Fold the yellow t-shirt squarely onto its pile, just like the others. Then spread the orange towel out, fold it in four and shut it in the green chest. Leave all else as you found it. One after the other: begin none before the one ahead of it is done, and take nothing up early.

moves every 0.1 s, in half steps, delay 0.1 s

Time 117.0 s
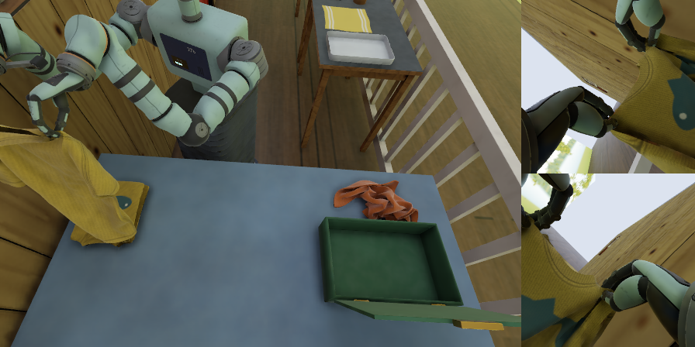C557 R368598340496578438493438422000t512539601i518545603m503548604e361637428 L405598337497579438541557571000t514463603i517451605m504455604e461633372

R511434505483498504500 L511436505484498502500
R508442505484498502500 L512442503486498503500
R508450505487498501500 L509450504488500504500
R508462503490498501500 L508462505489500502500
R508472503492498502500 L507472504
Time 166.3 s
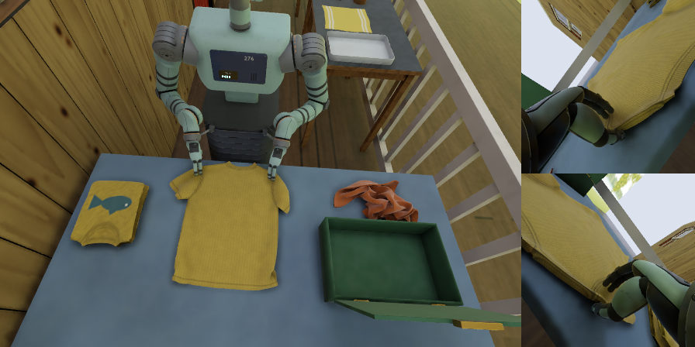C557 R451716391499597476516476404033t513517604i518562605m503562605e407698483 L524716387499597476526524594032t512483605i518438605m503439605e578698473

Lt500499500
R499494502t500500501 L500494500t500500499m500499500
R500486500502500501500t500499500 L500486500503500499500
R500476500506498502500t500498500i500502500m500502500 L500474500506502499500t500502500i500498500m500498500
R499466497509498501500 L498462496508502498500m500498500e436522504
R503460495507496500500t500496500i500504500m500504500e572522492 L500464496508502498500t500504500i500496500m500497500e366524535
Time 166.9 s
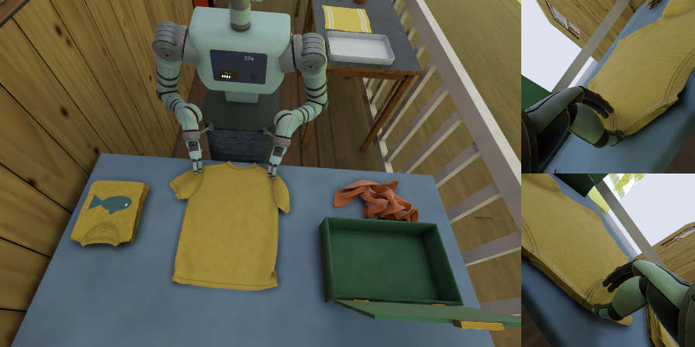C557 R451712391499598479517479404034t512516604i518562605m503562605e408699481 L524712387499598479527521594033t512484604i518438605m503437605e577698472

R502466494506496499500t500497500e682520527 L501480498m500497500e370512543
R496480500504498500500e689504531 L501492503e408498531
R495494504e594494513 L505496503e449496517
Le481498507
hold
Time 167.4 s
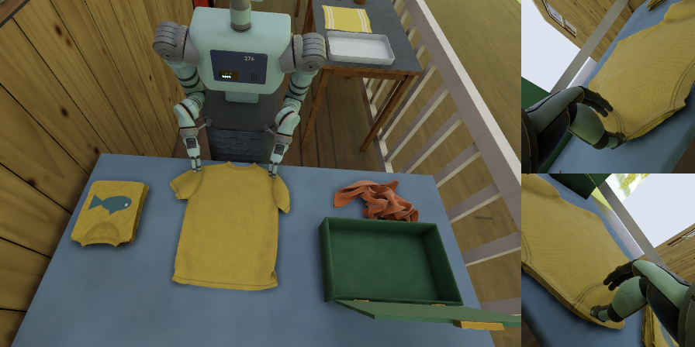C557 R450707390499599483519484403040t512513604i518565605m503565605e439702484 L525709387499598482527518594040t512487604i518434605m503434605e550701479

hold
hold
R502496501
hold
R501496498t500498500i500502500m500502500 L501496498t500502500i500498500m500498500
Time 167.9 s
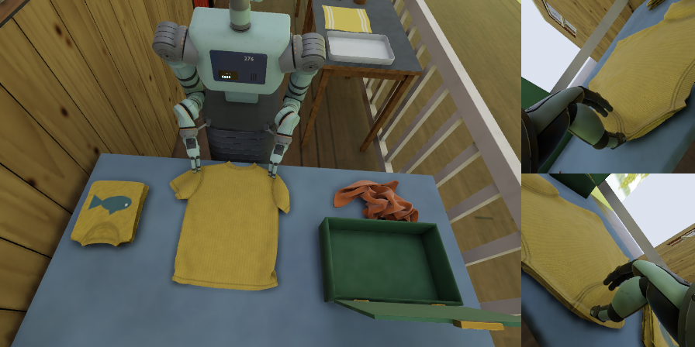C557 R450707390499599483519483403040t512513604i518566605m503566605e439702484 L524709387499598482527518595040t512487604i518434605m503434605e550701480

R504492491503496499500e496506476 L502492489503504499500e505506477
R507488478506490499500m500501500e493512452 L506488480506506502500t500501500i500499500m500499500e512512455
R510482466508486498500e487514428 L511482469509508501500e517516433
R516476456510482499500t501501500i500499500e484514407 L515476458510510499500m500501500e524516411
R524470449512478500500e478508391 L517470447512512500500e535510390
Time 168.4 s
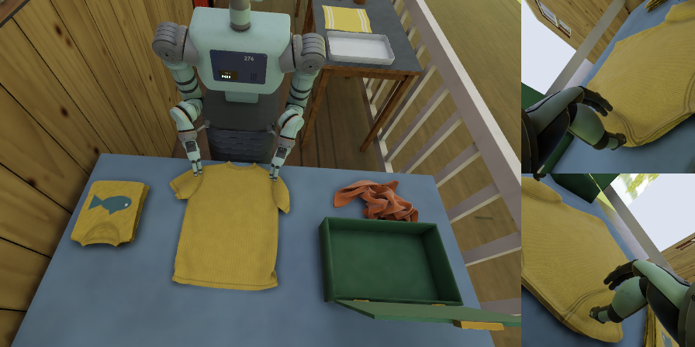C557 R452704385501599488527488404043t512511604i518567605m503567605e438704474 L526706381498599487532513594042t512488604i518433605m503433605e552704470

R530468446510474499500e472500385 L516468439512514500500e548500377
R537470457507472500500e473492402 L509470434510516499500e558486380
R543476470506470502500e473488421 L503474433507516500500e545480393
R548478481503470502500e463484429 L499476431503516499500e521476409
R553480484503472499500e456480431 L495478430501516498500e505476418
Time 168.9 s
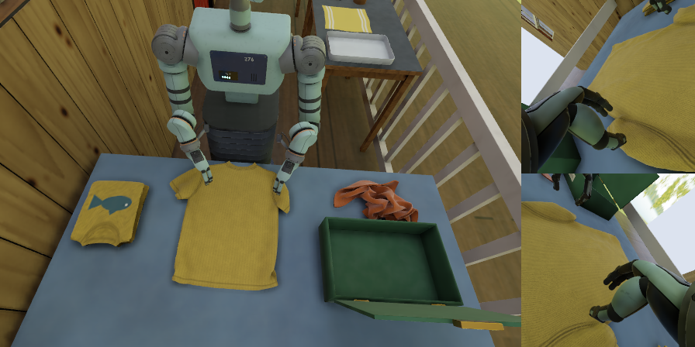C557 R462698373502600497551496414042t513512604i518566605m503567605e431703446 L529699363498600497545504589042t512488604i518433605m503433605e564702439

R556482486503470499500e457474430 L493478429501514498500e500474422
R561484487502470501500e461470427 L494480427501514498500e500470426
R568486487500470500500e469464426 L495482426501516498500e498468430
R572486487501470498500e483462430 L494484427500516500500
R576486489501470498500e502462435 L493484426500516500500
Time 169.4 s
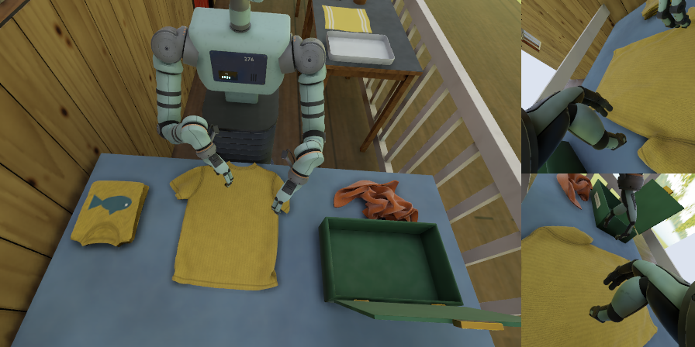C557 R479694368500600499573499431042t513512604i518566605m503567605e421696426 L527695343499600499558501581042t512488604i518433605m503433605e565694417

R578486490501470498500e509458434 L493484426498514499500
R579488491501472498500e512452434 L492486428498514499500
R580488494501474498500e522456443 L491488430498512499500
R580490494499474497500e531454448 L489490431498512499500
R581492495498474499500e531448448 L490490434498512499500
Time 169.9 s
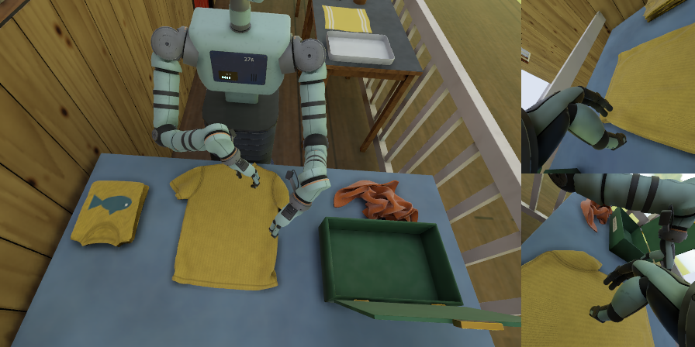C557 R501691365500600501588501453042t513512604i518566605m503567605e424683408 L525692322499600500569500573042t512488604i518433605m503433605e561682400

R583492496499474497500e535444449 L489492436498512499500
R581492495499476497500e539444454 L488494438498512499500
R580494497499478497500e548442459 L488494438498510499500
R578494498499478497500e558454473 L488494440497510501500
R569494499499480497500 L489496447497508501500
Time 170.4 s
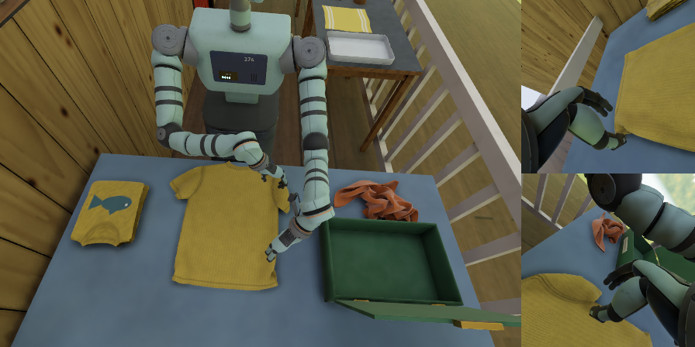C557 R523690363499600501597501474042t513512604i518566605m503567605e434668394 L522690303500600501577500564042t512488604i518433605m503433605e556666386

R558496502499484497500 L491498459498506499500
R546496503499488497500 L492498471498506499500
R529496502498492499500 L492498483
R515498503 L494496494
hold
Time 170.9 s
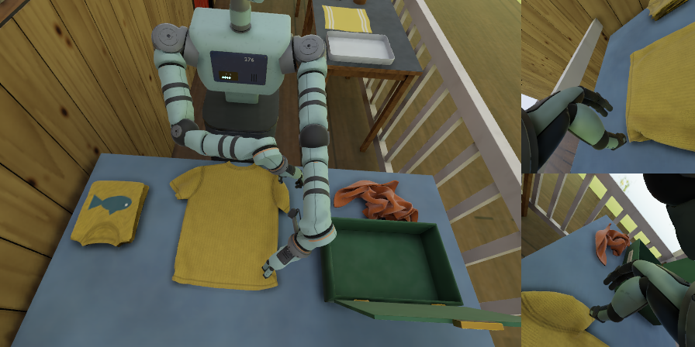C557 R536690362499600501599501486042t513512604i518566605m503567605e447662393 L520690293499600501580500560042t512488604i518433605m503434605e549647378

L500496504498500499500
hold
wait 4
R496496502
hold
R498496503
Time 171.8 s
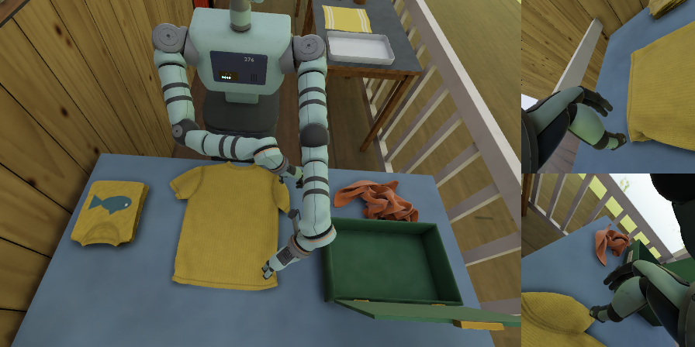C557 R536690362500600500599501486042t513512604i518566605m503567605e448662393 L520690293500600500580500560042t512488604i518433605m503434605e549646377

hold
hold
R498498503 L498498506
R499510502e497510493 L498512506e499518497
R499528502501500498500e493524486 L498530506e505550496
R497544501e490538482 L500546504e506568494
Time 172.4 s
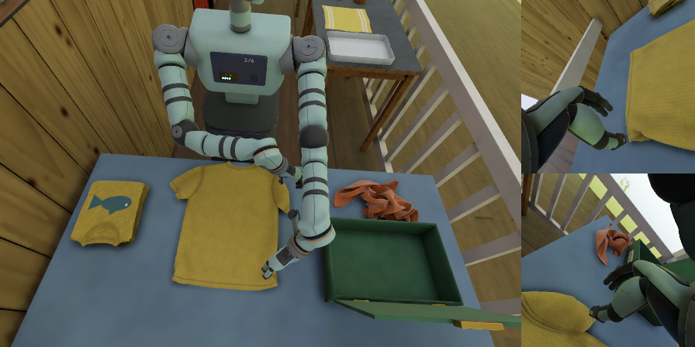C557 R536692363500600500599500486042t513512604i518566605m503567605e448662393 L520693293500600500580500560042t512488604i518433605m503434605e549648378

R497548498e492540483 L499550502503500499500e504566493
R499544502e493542481 L498544503e505568492
R498538503500500500500e494542480 L500538504e509574494
R498538503e494542480 L498536506e509574494
R498534503e494538477 L498532506e507570493
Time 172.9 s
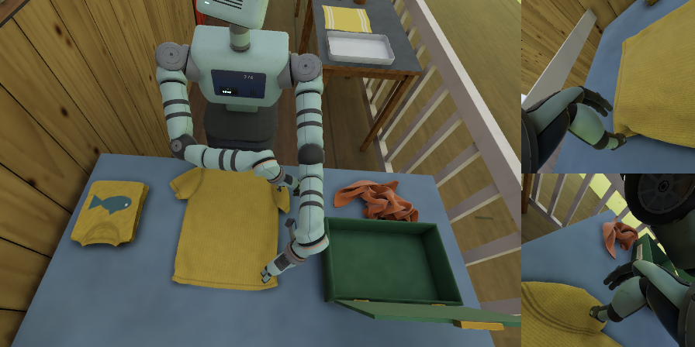C557 R536706362500600501599500486042t513512604i518566605m503567605e445674387 L520707293500600501580499560042t512488604i518433605m503434605e551669376

R498528503e493532474 L500524504497500501500e511564490
R499514502e494522472 L498510503e512552489
R501498503498500499500e496502481 L498496503
hold
hold
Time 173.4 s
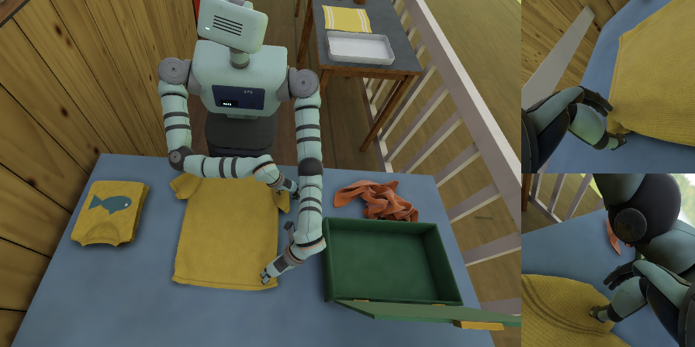C557 R536711362500600500599500486042t513512604i518566605m503567605e443681381 L520711293500600500580500560042t512488604i518433605m503434605e554685375

R497500505
hold
R497502501 L499500502500502500500
R499506502 L499504502500504500500
R498508503 L498508503500504500500
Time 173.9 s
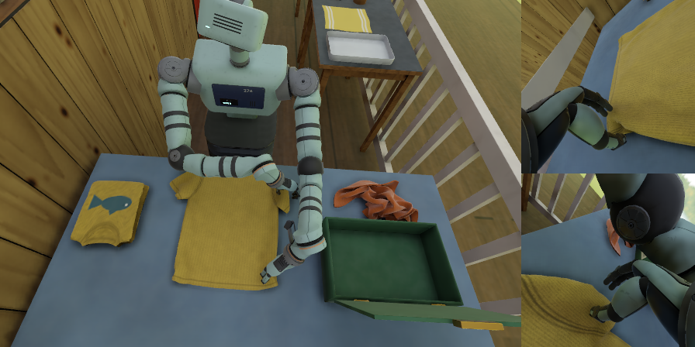C557 R536711362500600500599500486042t513512604i518566605m503567605e443680381 L520712293500600500581500559042t512488604i518433605m503434605e554684375

R498510503499500502500 L496510502498506499500
R496510502 L497510501498506499500
R496510502 L499508502500506500500
R497510501 L499508502500506500500
R499510502 L497510501500504500500
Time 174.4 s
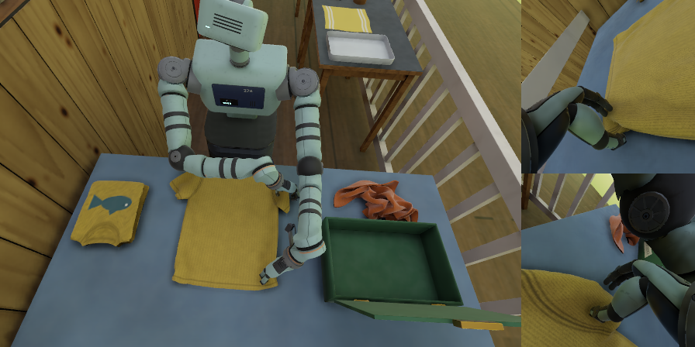C557 R535715363499600500599501486042t513512604i518566605m503567605e443682382 L520715293500600500584500555042t512488604i518433605m503434605e553684374

R498508503 L498508503500504500500
R498504503
L498498503
hold
hold
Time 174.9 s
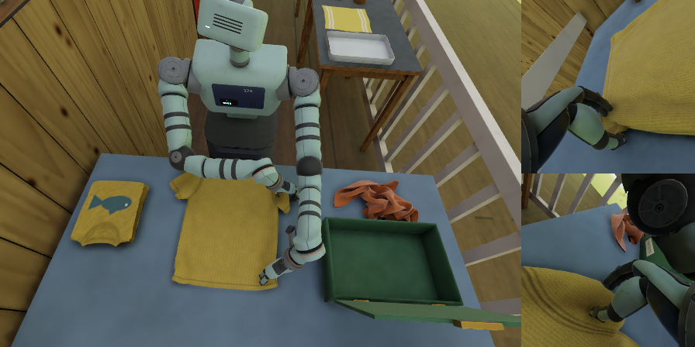C557 R535717363500600500599500486042t513512604i518566605m503567605e443683382 L520717293500600500585500553042t512488604i518433605m503434605e553683374

L500496504
hold
Rt499500500 L500498504
R499500502 L500500504
L498502503
R498500503 L498502503
Rt500499500 L500500504
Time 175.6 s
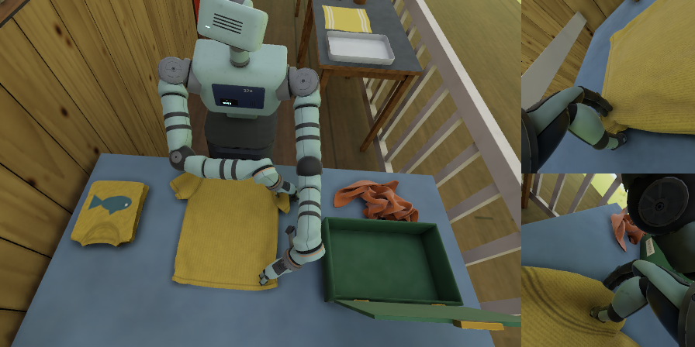C557 R536717363499600500599501486042t512512604i518566605m503567605e443683382 L520718293500600500585500553042t512488604i518433605m503434605e553683374

R497500501 L500500504
hold
Rt501501500m500499500 L498500503t500499500i500501500m500501500
R498500503t501502500i500499500 Lt501498500
Rt501508499i500496500m500498500 Lt501492500i500505500m500502500
R499500502t500502500i500498500m500498500 Lt500498500i500502500
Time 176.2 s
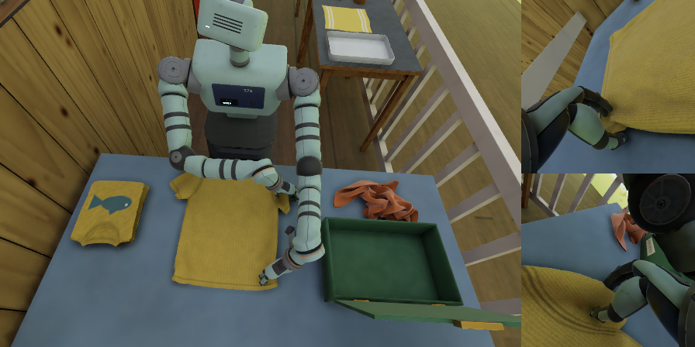C557 R535718363499600500599501486041t512513604i518566605m503566605e442684383 L520718293500600500585501553041t512488604i518434605m503434605e552683374

Rt501506500i500496500m500498500 Lt500494500i500504500m500502500
Rt500499500i500501500m501500500 Lt501489498i500508499m500505499
Rt500501500i500500501m500499500 Lt501482496i500513498m500507499
R499500502t501508499i500495500m500497500 L500500504t501484496i500512498m500507499
Rt500501500i500498500 Lt500491498m500506499
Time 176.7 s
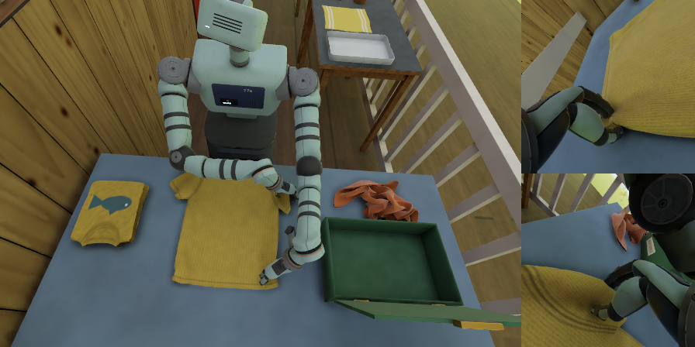C557 R535718363499600500599501486036t513516604i518564605m504565605e443684383 L520718293500600500585500553022t514475603i518442605m503439604e552683374

R499500502t500506500i500496500m500498500 Lt500500501i500502500m500503500
Rt501512498i500493499m500496499 L501500503t499504502i500499501
R499502502m500496499 Lt499506502i500498501m500500501
Lm500501501
Rt501507499i500495499m500496500 Lt500504501i500498501m500500501
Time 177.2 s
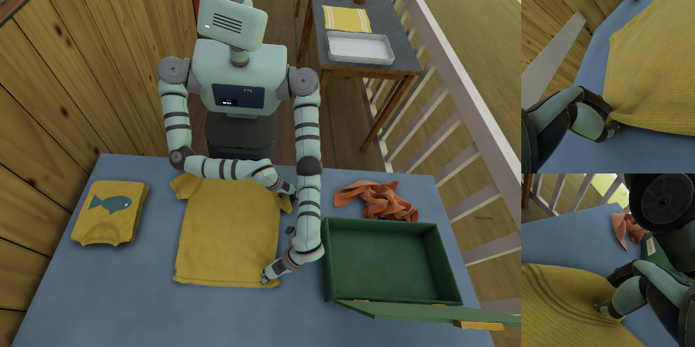C557 R535718363499600500599501486019t513526603i518556605m503559604e442684383 L520719293500600500585500553011t513470602i518448604m503445604e552683374

Rt500502500i500498500 Lt500505501i500496501m500498501
Rt500499501i500501500m500499500 Lt500507501i500493501m500496501
Rt500497501i500501500m500499500 Lt500507501m500495501
Li500493501m500495501
Rt500497501i500501501m500500501 Lt500500501i500497501m500498501
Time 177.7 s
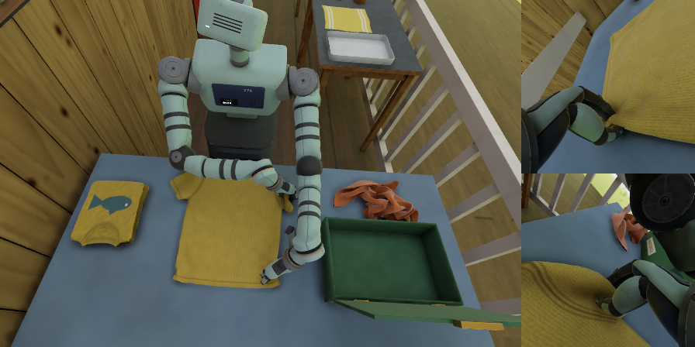C557 R535718363499600500599501486013t513529603i518553604m503556604e442684383 L520719293500600500585500553021t513478604i518445604m503444604e552683374

R499502502t500497501 Lt500494499i500501500m500500501
Rt500495502i500502501 L498500503t501487497i500506499m500503500
Rt500493501i500502500m500501500 Lt501483495i500509498m500505499
Rt500495501i500500501m500499500
R497500501t500495501i500499500 L501498503t501489497i500507498m500504499
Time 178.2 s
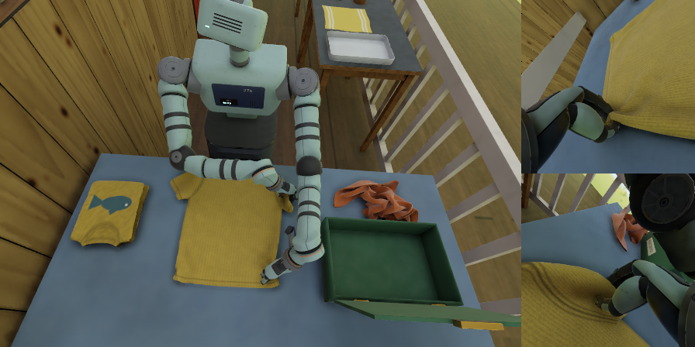C557 R535718363500600500599500486016t513528603i518556605m503557605e443684383 L520719293500600500585500553007t514467601i518449604m503446604e552683374

Rt500498501 L501498503t500494499m500503500
Rt500506499i500494498m500497499 Lt500497499
R499502502t501512497i499491497m500495498 L500500504t500500501i499502500
Rt501509498i499493498m500496499 Lt500502501i499501501m500500501
hold
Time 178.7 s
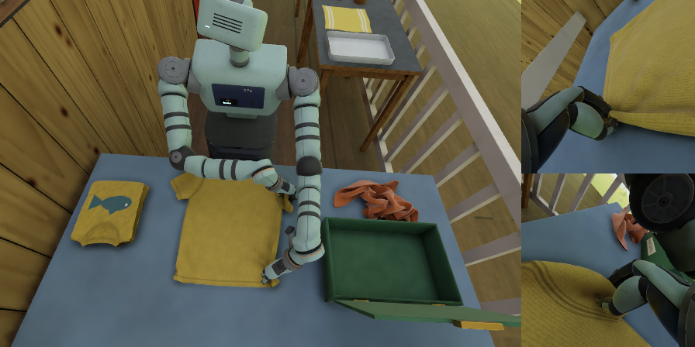C557 R535718363499600500599501486005t513533602i517549604m503553604e442684383 L520719293500600500585500553002t514465602i518450604m503449604e552683374

Rt501509497i500494498m500497499 L501500503i500502500m500500501
Rt501510497i500493498m500496499
Rt502510496i500492498 L501500503t500494498i500505498m500502499
Rt502510496m500496499 Lt501488496i500508497m500504499
Rt502511496i500491497
Li500508497m500504499
Rm500496499 Lt501488495i499509497
R499502502t501512495i499491496 Lm500504499
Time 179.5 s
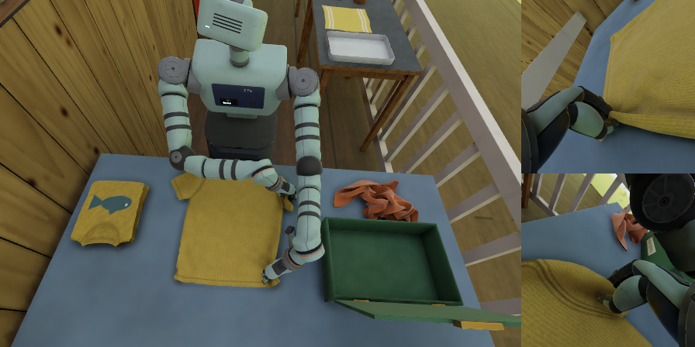C557 R535718363500600500599500486001t513535602i518548604m503549604e442684383 L520719293500600500585500553001t514465602i517451604m503451604e552683374

hold
Ri499490496 Li500510497
R500500500 Lt501487495
Li500510496m501504498
Li499510496m501505498
Lt501486494
Li499511496
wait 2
R499498502 L499498502
R496492502500498500500 L498494503
R494484501 L495490504
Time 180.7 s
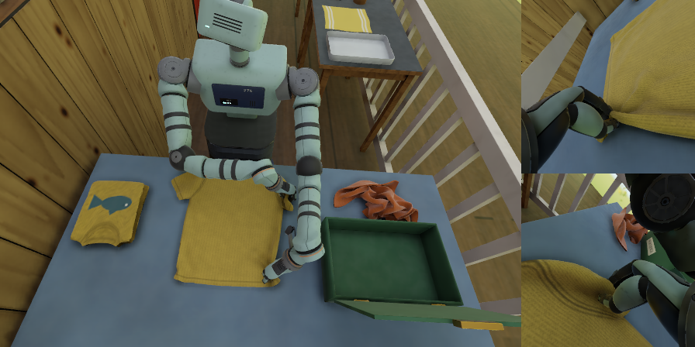C557 R535718363499600500599501486001t513535602i517548604m503549604e442684383 L520718293500600500585500553000t514465603i517452605m504452604e552683374

R492478502 L495484504
R488472504 L492478505
R483466504 L490476505
R479466503 L487476506
R479466503 L485476505501500498500
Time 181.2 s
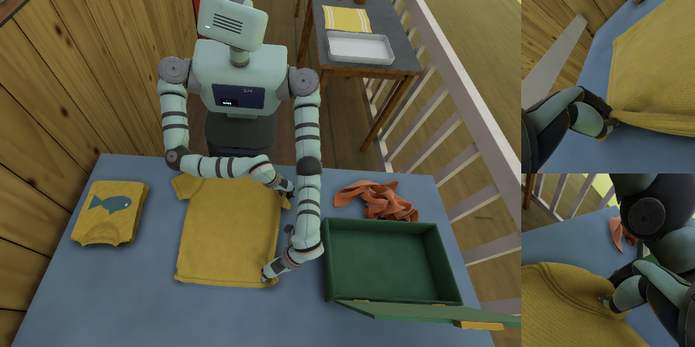C557 R532712363500600500599500487001t513535602i517548604m503549604e440681381 L518714293500600500585500553000t514465603i517452605m504452604e552683374

R477470502501500498500 L485478505
R476472504 L485480505
R473474504501500498500 L482480505
R471474505499500497500 L481480504500502500500
R469476504499500494500 L481482504
